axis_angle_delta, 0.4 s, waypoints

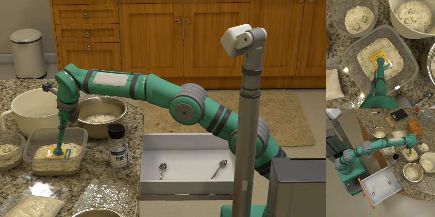R 303 752 189, 8 26 -96, 93 -37 -2, 40. Camera -1239 368 1262, 86 1 -50, 0 -100 -1

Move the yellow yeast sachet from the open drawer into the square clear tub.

position: 0.0 0.0 0.0
